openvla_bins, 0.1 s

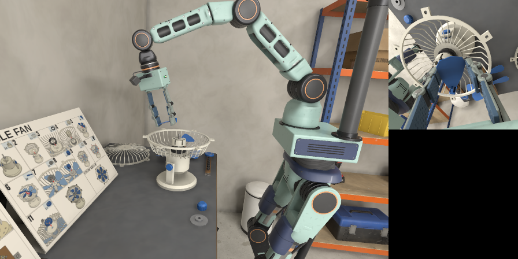R -109 -36 874, 22 92 31, -91 8 41, 50. Base. Camera 449, 7 -96 -26

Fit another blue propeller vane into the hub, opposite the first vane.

131 140 119 128 122 125 74 128 128 128
